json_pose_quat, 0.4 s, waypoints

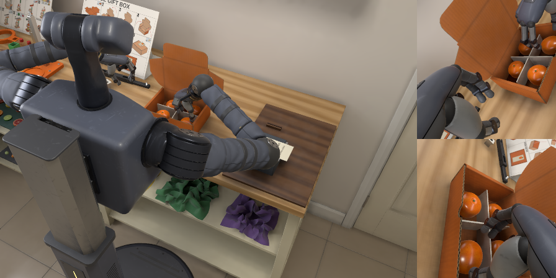R 496 19 876, 8 -3 -100, 39 92 0, 54, tips 15 8 124, 24 78 125, 6 78 126, -10 43 56, -22 41 51. L 462 258 973, 12 -8 -99, -81 57 -14, 31, tips 15 -24 124, 24 -70 125, 7 -70 125, -10 -40 66, -21 -39 60. Base. Camera -452 -531 1815, 65 31 -70, 45 -89 2
{"right": {"position": [0.496, 0.019, 0.876], "rotation": [0.043, 0.200, 0.979, -0.008], "gripper": 0.054, "thumb": [0.015, 0.008, 0.124], "index": [0.024, 0.078, 0.125], "middle": [0.006, 0.078, 0.126], "ring": [-0.010, 0.043, 0.056], "little": [-0.022, 0.041, 0.051]}, "left": {"position": [0.462, 0.258, 0.973], "rotation": [0.033, -0.460, 0.885, -0.062], "gripper": 0.031, "thumb": [0.015, -0.024, 0.124], "index": [0.024, -0.070, 0.125], "middle": [0.007, -0.070, 0.125], "ring": [-0.010, -0.040, 0.066], "little": [-0.021, -0.039, 0.060]}, "base": [0.000, 0.000, 0.000]}

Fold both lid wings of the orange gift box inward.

{"right": {"position": [0.506, -0.026, 0.942], "rotation": [0.067, 0.259, 0.954, 0.135], "gripper": 0.035, "thumb": [0.015, 0.022, 0.124], "index": [0.024, 0.073, 0.125], "middle": [0.006, 0.072, 0.125], "ring": [-0.010, 0.040, 0.066], "little": [-0.021, 0.039, 0.059]}, "left": {"position": [0.485, 0.257, 0.981], "rotation": [-0.028, -0.537, 0.832, -0.136], "gripper": 0.028, "thumb": [0.015, -0.026, 0.124], "index": [0.024, -0.069, 0.125], "middle": [0.007, -0.069, 0.125]}}
